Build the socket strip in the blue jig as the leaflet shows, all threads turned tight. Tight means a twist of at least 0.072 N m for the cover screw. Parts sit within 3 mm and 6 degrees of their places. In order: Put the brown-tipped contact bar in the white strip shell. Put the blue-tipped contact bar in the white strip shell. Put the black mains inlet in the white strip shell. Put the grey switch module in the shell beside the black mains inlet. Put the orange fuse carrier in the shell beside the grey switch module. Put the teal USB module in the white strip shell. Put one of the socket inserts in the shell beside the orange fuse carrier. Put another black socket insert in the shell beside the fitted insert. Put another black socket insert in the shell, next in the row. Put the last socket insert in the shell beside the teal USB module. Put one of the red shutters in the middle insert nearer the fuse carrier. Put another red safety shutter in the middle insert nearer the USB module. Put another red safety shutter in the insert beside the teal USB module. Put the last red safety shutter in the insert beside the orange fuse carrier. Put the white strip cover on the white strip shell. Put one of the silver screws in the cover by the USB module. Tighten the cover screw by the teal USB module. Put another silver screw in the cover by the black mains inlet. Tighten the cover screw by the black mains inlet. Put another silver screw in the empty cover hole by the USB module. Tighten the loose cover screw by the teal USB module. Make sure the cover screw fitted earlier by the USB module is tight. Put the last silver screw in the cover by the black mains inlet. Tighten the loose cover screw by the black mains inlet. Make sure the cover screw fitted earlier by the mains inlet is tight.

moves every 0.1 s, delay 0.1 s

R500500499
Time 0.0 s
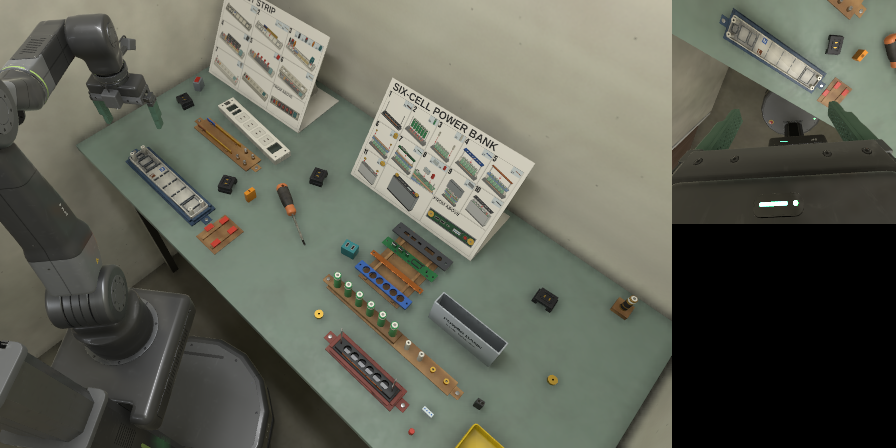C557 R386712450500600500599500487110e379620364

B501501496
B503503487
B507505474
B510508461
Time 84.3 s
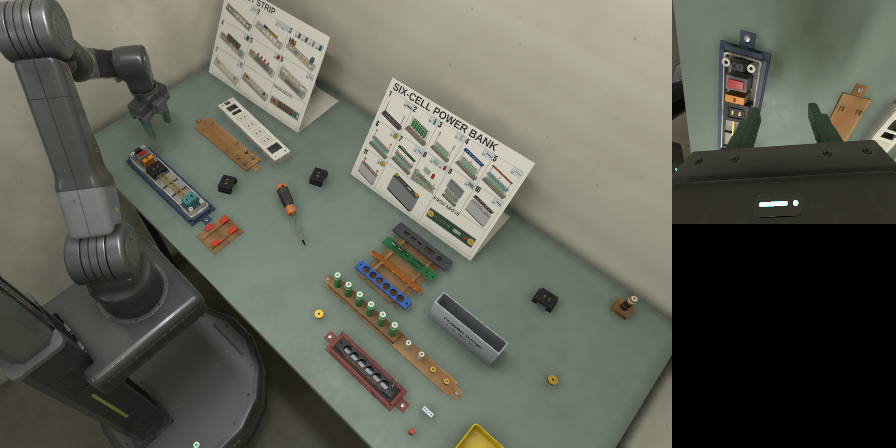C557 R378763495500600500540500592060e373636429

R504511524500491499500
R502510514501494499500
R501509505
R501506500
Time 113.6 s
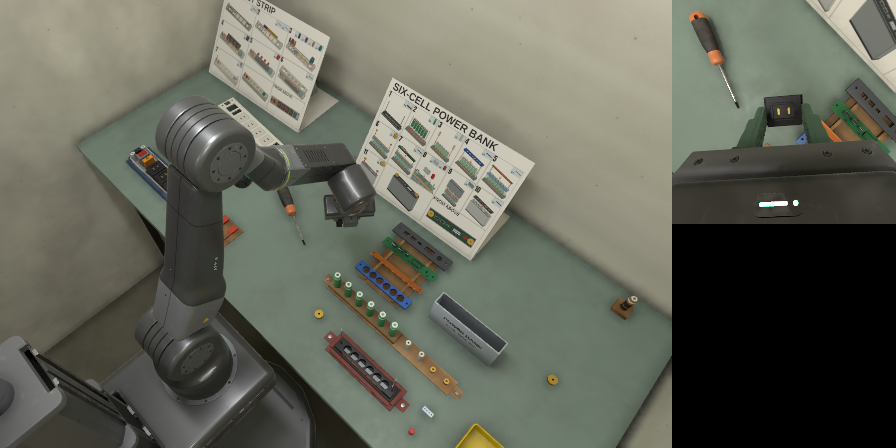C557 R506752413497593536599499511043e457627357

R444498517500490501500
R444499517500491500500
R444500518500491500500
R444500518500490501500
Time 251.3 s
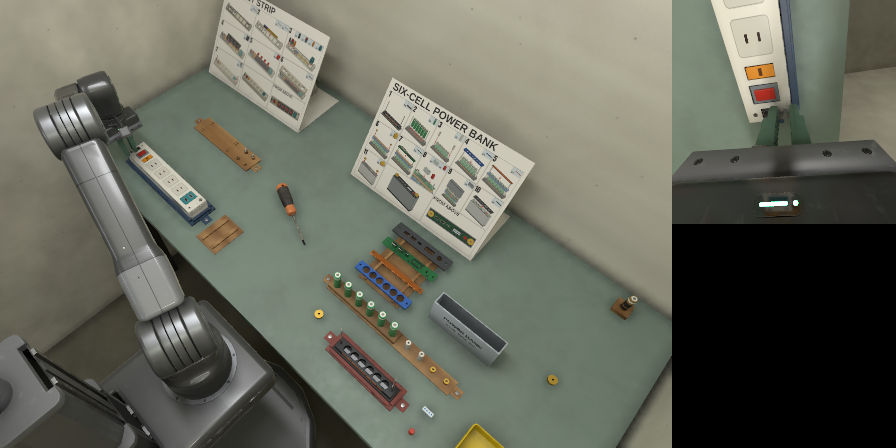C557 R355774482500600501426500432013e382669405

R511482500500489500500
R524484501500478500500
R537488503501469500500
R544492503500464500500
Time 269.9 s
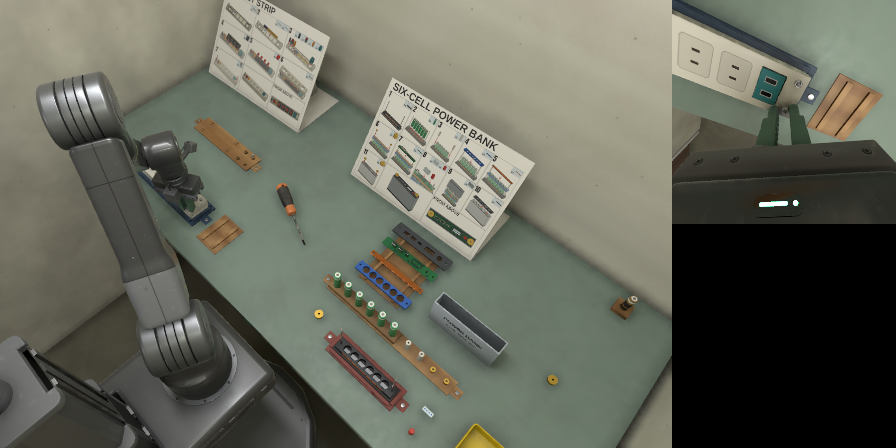C557 R405774433500600501599500484013e407637383

R500500500500443500500
R499500501501443500500
R500500500501443500500
R500500499500443500500
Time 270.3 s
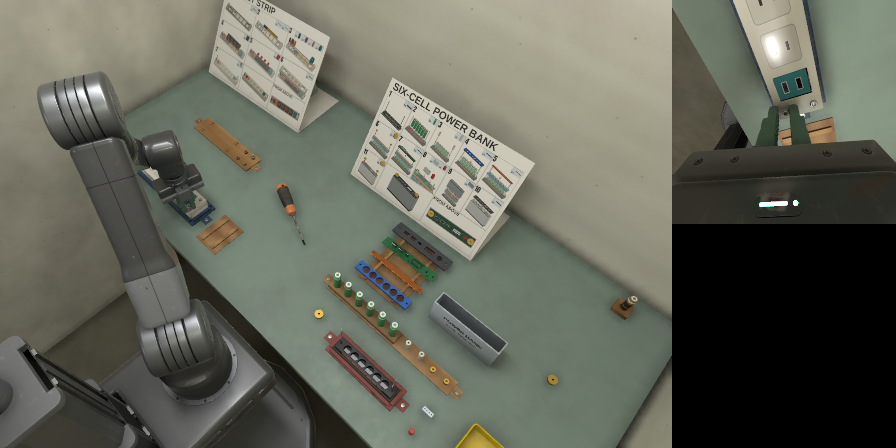C557 R405774433500600500584500554013e407637383

R501500499500443500500
R501500499500443500500
R501500499501443500500
R500500499501443500500
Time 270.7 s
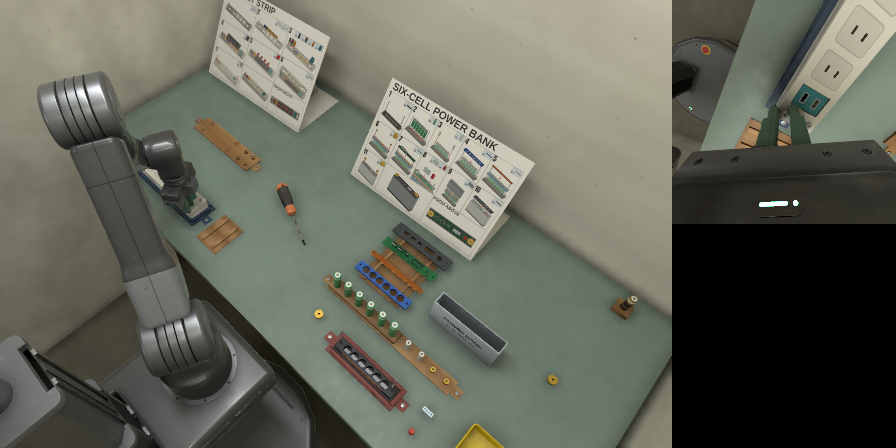C557 R405774433500600500516500599013e407637383

R500500500501443500500
R501500500500443499500
R501500500500443499500
R500500499500443500487
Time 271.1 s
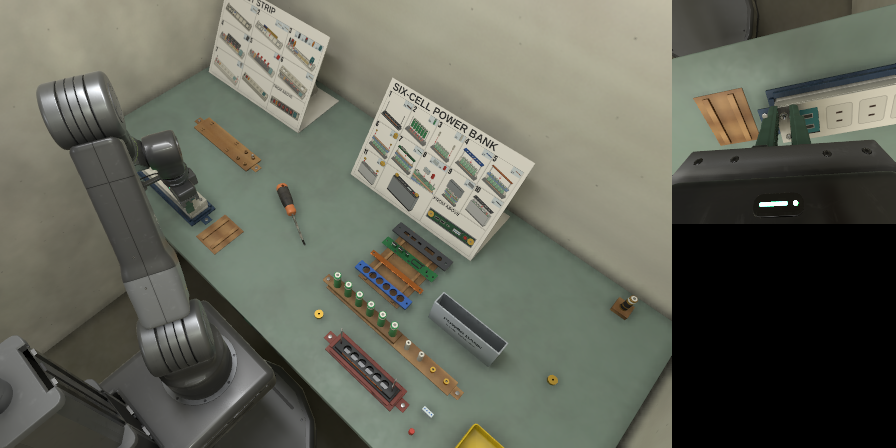C557 R405774433499600501437499578013e407637383

R501500499500443500500
R501500499501447500500
R500500500501466500500
R500500500500491500500
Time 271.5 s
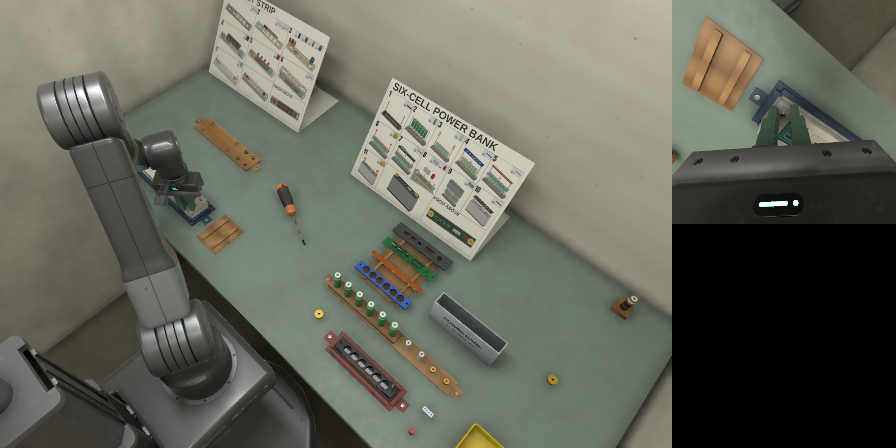C557 R405774433500600501400500497013e407637383

R499501500500521501500
R499501500500545501500
R499501500500556501500
R500501500500558501500
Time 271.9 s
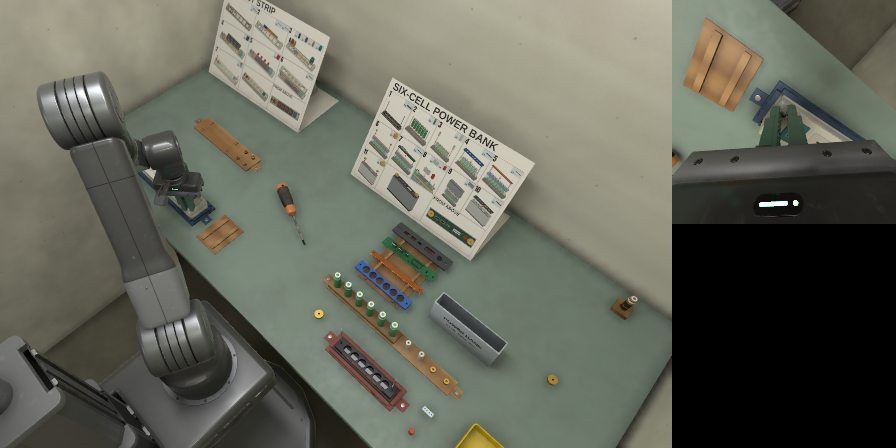C557 R405774433500600500401500517008e407637383

R500501500500558501500
R500501499500558500500
R500501499500558500500
R500501499500558501500
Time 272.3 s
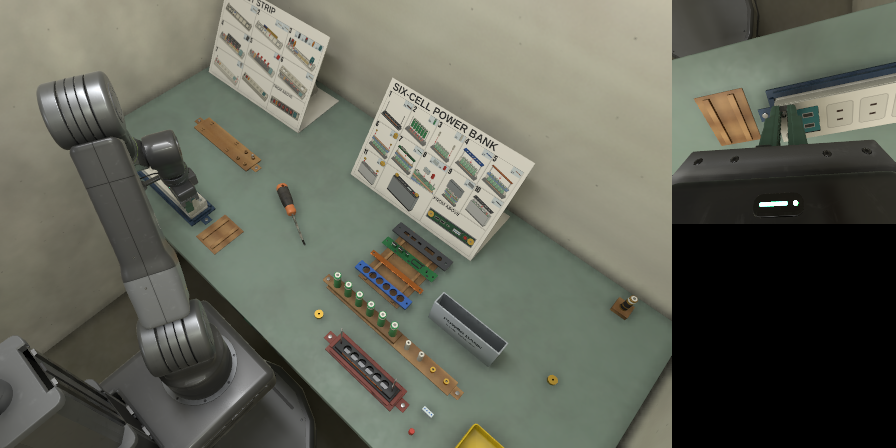C557 R405774433500600500446500584008e407637383

R501501499500559501500
R501501498500559500500
R501501498500558500500
R500501498500558501500
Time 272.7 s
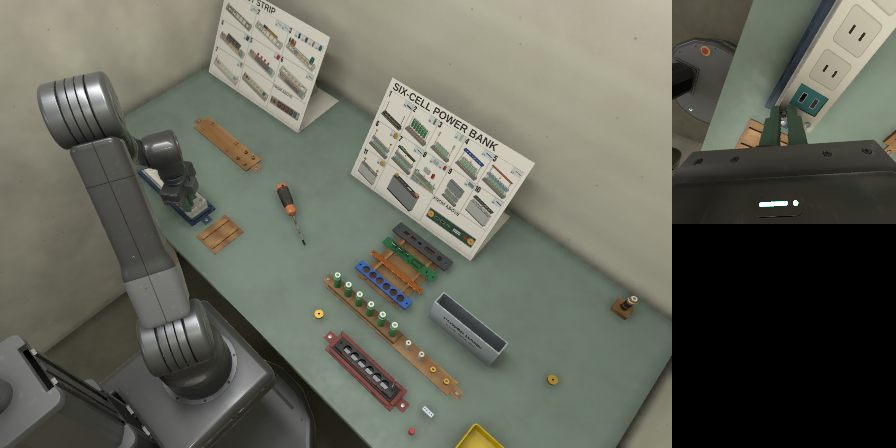C557 R405774433500600501527499596008e407637383

R500501498500559501500
R500501497499559501500
R500501497499558501500
R500501497499558501500
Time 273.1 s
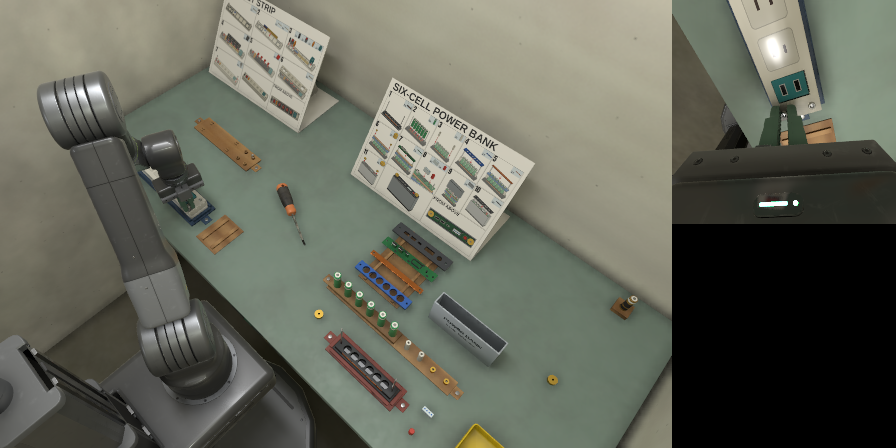C557 R405774434500600501590500544008e407637383

R500501497499558501500
R499501497500559501500
R499501497500559501500
R499501497500558501500
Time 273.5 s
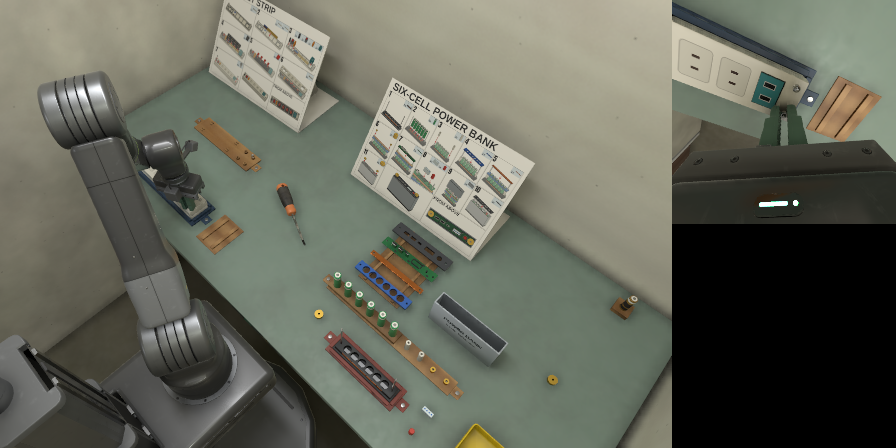C557 R405774434500600501593500463008e407637383

R499501497499558502500
R498501498499558502500
R498501498500558501500
R498501498500558501500
